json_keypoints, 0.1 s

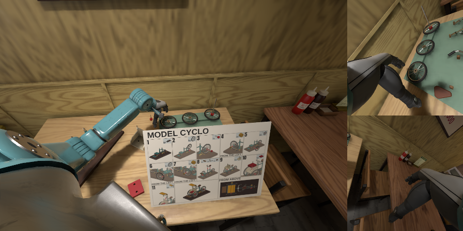R 496 -354 318, 0 0 -100, 100 0 0, 96, tips 15 -12 123, 21 106 124, 4 106 125. L 509 391 108, 1 0 -100, -98 -18 -1, 96, tips 15 13 121, 21 -105 124, 4 -109 123. Base. Head 34 46. Camera 120 46 651, 58 39 -71, 56 -83 0
{"right": {"points": [495.8, -353.4, 437.9, 437.8, -353.5, 317.9, 553.8, -353.6, 317.9], "thumb": [15.0, -12.0, 123.1], "index": [21.2, 105.6, 124.3], "middle": [4.0, 106.3, 125.3]}, "left": {"points": [508.0, 390.6, 227.8, 451.6, 380.6, 107.5, 565.8, 401.1, 108.2], "thumb": [14.9, 13.1, 121.4], "index": [21.0, -104.8, 123.6], "middle": [4.1, -109.2, 123.3]}, "base": [0.0, 0.0, 0.000], "head": [0.598, 0.796]}

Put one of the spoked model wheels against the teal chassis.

{"right": {"points": [495.9, -353.6, 437.8, 437.9, -353.6, 317.8, 553.9, -353.5, 317.8]}, "left": {"points": [542.7, 386.5, 199.9, 498.0, 377.4, 79.3, 590.5, 397.0, 80.6], "thumb": [15.4, 1.2, 122.8], "index": [20.5, -98.5, 124.2], "middle": [4.1, -105.4, 123.3]}, "base": [-0.1, -0.3, 0.000]}
